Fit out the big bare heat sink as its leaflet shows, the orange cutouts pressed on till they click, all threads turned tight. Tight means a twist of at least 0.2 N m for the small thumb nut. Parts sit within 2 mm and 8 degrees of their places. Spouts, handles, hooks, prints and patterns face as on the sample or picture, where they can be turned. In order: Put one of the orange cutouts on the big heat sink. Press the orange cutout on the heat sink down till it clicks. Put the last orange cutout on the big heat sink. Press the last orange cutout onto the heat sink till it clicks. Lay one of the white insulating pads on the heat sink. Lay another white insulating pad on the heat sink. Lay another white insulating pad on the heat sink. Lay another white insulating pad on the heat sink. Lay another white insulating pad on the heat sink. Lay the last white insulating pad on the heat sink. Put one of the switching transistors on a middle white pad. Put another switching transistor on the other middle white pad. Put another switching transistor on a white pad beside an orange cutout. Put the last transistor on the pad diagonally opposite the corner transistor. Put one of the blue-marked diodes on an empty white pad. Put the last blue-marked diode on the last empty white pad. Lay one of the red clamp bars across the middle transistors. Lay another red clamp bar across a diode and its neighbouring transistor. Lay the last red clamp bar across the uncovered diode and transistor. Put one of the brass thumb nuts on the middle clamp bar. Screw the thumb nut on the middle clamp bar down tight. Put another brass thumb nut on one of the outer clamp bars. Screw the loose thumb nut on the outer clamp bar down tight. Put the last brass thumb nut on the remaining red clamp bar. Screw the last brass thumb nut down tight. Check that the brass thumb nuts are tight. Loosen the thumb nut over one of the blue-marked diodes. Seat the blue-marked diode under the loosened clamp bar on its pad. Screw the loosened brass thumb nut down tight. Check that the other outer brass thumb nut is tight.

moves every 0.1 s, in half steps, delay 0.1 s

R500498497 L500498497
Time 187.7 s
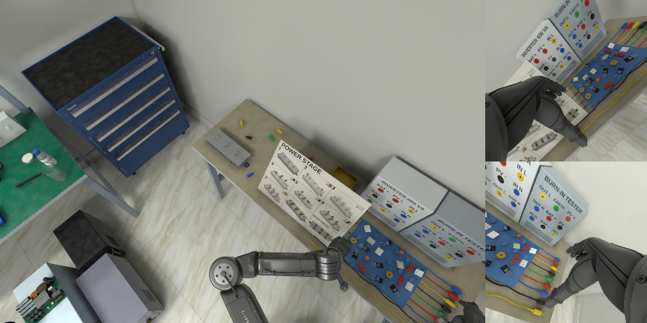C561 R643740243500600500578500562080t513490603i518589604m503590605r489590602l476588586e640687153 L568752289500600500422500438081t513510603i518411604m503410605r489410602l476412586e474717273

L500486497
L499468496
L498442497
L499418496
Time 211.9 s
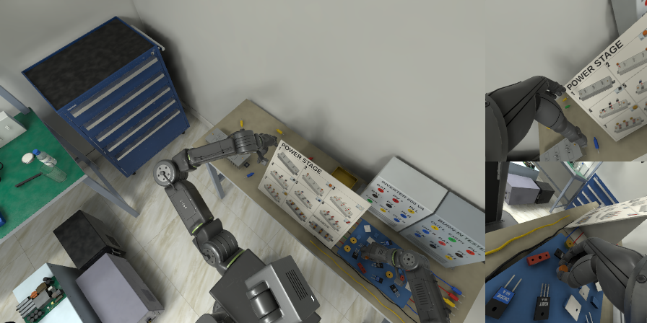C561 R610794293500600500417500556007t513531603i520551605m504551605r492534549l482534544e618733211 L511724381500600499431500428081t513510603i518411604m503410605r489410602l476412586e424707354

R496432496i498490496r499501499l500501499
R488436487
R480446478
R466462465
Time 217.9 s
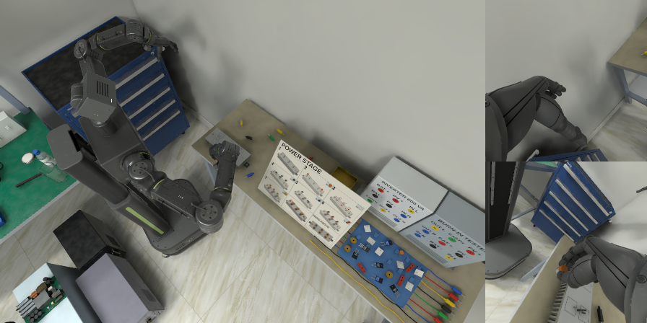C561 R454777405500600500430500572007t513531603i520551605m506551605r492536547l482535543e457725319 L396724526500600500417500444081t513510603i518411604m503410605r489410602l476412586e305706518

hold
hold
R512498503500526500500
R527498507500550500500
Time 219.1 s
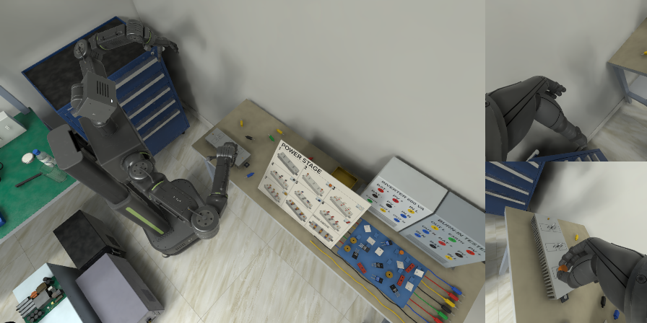C561 R468776410500600500512500599007t514531603i520551605m506551605r492536547l482535543e454724314 L396724526500600500417500444081t513510603i518411604m503410605r489410602l476412586e305707518

R546498514501584498500e520494526
R546498514501584498500e523498537
R544496514501580498500e527498540
R538498512501572498500
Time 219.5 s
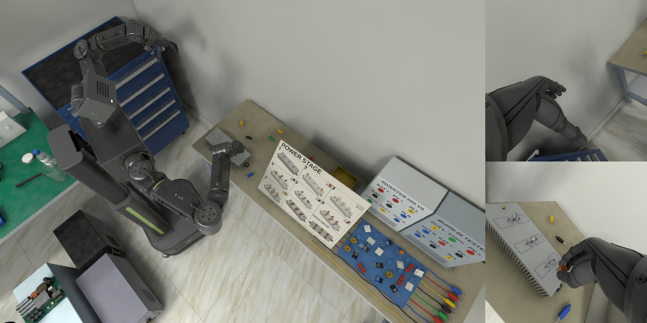C561 R476776412499600500557500582007t514531603i520551605m506551605r492536547l482535543e457724317 L396724526500600500417500444081t513510603i518411604m503410605r489410602l476412586e306707518

R527498509501550498500
hold
hold
hold
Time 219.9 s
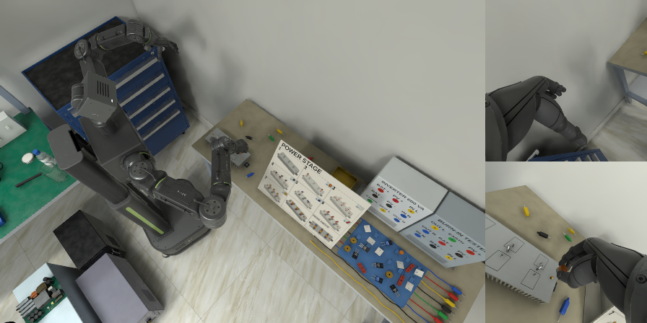C561 R481776414500600500577500564007t514531603i520551605m506551605r492536547l482535543e460725323 L396724526500600500417500444081t513510603i518411604m503410605r489410602l476412586e305707518

hold
hold
R503508495
R506518493501500498500
R506532491
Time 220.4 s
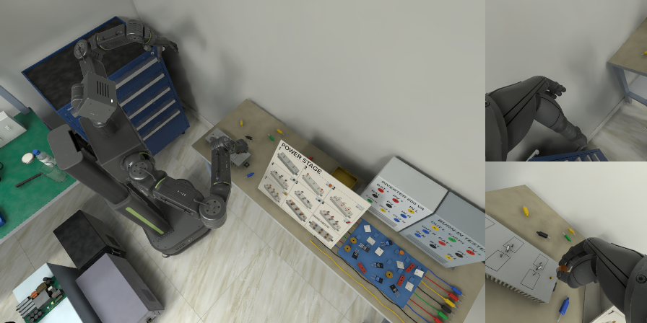C561 R481776414500600500577500564007t514531603i520551605m506551605r492536547l482535543e460725323 L396724526500600500417500444081t513510603i518411604m503410605r489410602l476412586e305707518

R506540493503500497500
R503542495
R501538496
R499524498
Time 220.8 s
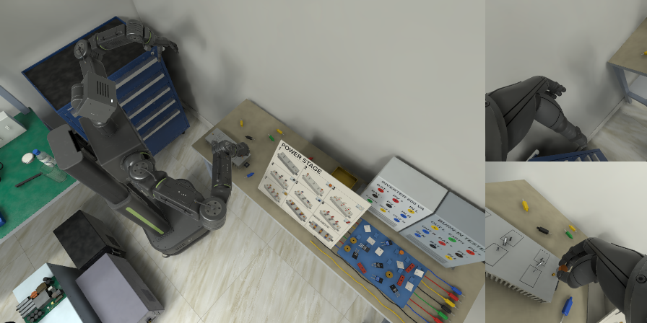C561 R482783413501600501577498564007t514531603i520551605m506551605r492536547l482535543e460727322 L396724526500600500417500444081t513510603i518411604m503410605r489410602l476412586e305707518

hold
Ri498488495m499493498
R499500498
hold
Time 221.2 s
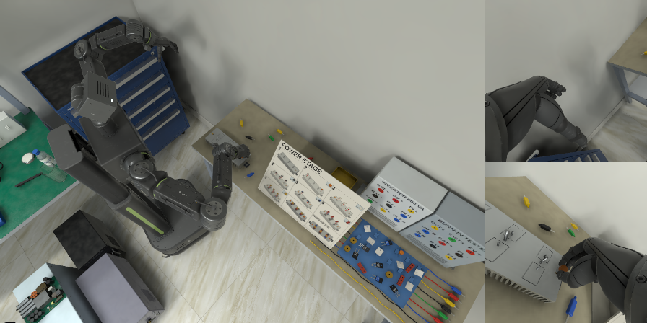C561 R482786413502600501577498564007t514531603i520551605m506552605r492536547l482535543e460728322 L396724526500600500417500444081t513510603i518411604m503410605r489410602l476412586e305707518

Rt501511496i497491497m500496498
R498500499
R498502499
R498504499499502502500i499491497
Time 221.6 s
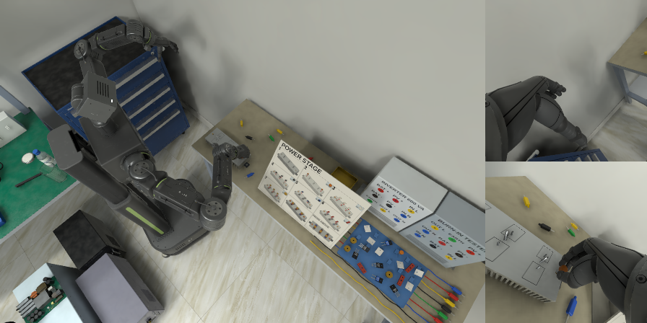C561 R482786413502600501577498564008t514531603i520551605m505552605r492536547l482535543e460728322 L396724526500600500417500444081t513510603i518411604m503410605r489410602l476412586e305707518

R499506498
R501506498
R501506498
hold
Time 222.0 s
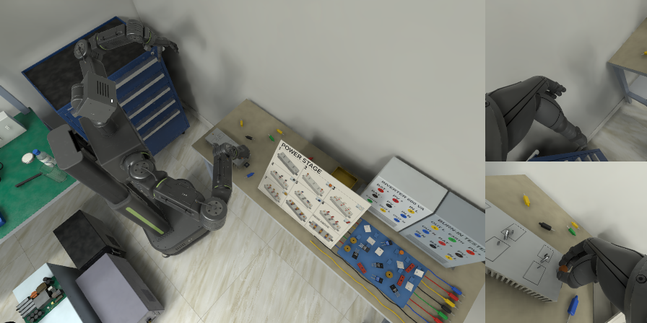C561 R482787413501600501577499563008t514531603i520551605m505552605r492536547l482535543e460729323 L396724526500600500417500444081t513510603i518411604m503410605r489410602l476412586e305707518

R498502499
hold
hold
hold
